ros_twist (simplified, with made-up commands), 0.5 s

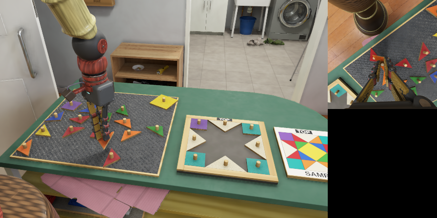R 449 -88 939, 0 1 -100, 51 86 1, 10. Camera -115 -405 1430, 82 19 -55, 22 -98 -1

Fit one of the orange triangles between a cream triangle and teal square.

twist: {linear: {x: 0.047, y: -0.264, z: -0.001}, angular: {x: 0.00, y: -0.01, z: 0.47}}
gripper: {position: 0.008}
